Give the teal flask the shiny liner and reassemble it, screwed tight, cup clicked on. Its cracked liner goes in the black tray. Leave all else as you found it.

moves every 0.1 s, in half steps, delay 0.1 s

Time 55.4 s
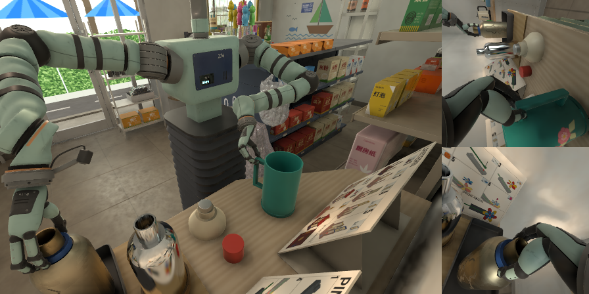C532 R424587300500600500513500401053t513506605i518571606m503572605e386512382 L529604386556570456562500579012t512475604i518450605m503450605e586560453

Rt501512499i500496500m500496500
Rt501519497i499492499m500493499
Rt501519497i499489499m500493499
Ri499487499m500492499
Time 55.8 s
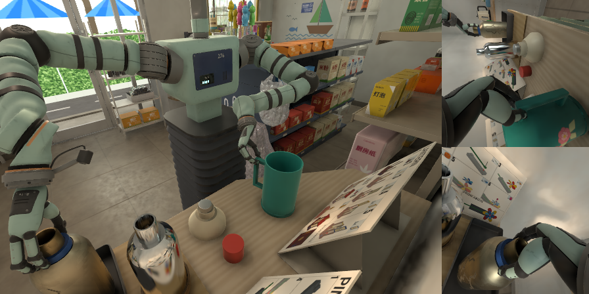C532 R424587300500600500513500401050t513509605i518572605m503572605e386512382 L529604386556570456562500579012t512475604i517450605m503450605e586560453

hold
hold
R502482504500516500500t501518498
R502468504500532500500
R500454504500546500500
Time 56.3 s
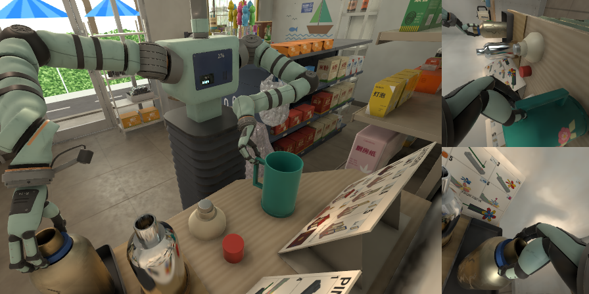C532 R424586300500600500508500400050t513509604i518571605m503571605e386512382 L529604386556570456562500579012t512475604i517451605m503450605e586560453

R504444504500556502500
R524446507500562502500
R548456510500562500500
R577474516500562500500
